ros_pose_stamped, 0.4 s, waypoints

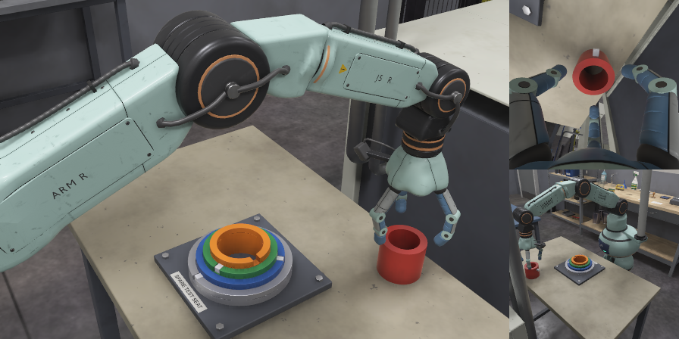R 638 146 946, 1 1 -100, 98 21 1, 90, tips 0 -53 147, 46 26 147, -46 26 147. Camera 202 -489 1539, 23 80 -55, 96 -27 0
pose: {position: {x: 0.6377, y: 0.1456, z: 0.9461}, orientation: {x: 0.629, y: 0.778, z: 0.005, w: 0.001}}
gripper: {position: 0.0902}
thumb: {thumb_x: 0.0000, thumb_y: -0.0532, thumb_z: 0.1467}
index: {index_x: 0.0462, index_y: 0.0264, index_z: 0.1467}
middle: {middle_x: -0.0459, middle_y: 0.0264, middle_z: 0.1468}

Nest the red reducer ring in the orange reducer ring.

pose: {position: {x: 0.6371, y: 0.1464, z: 0.9209}, orientation: {x: 0.629, y: 0.777, z: 0.007, w: 0.003}}
gripper: {position: 0.0678}
thumb: {thumb_x: 0.0000, thumb_y: -0.0408, thumb_z: 0.1467}
index: {index_x: 0.0360, index_y: 0.0203, index_z: 0.1467}
middle: {middle_x: -0.0357, middle_y: 0.0202, middle_z: 0.1468}
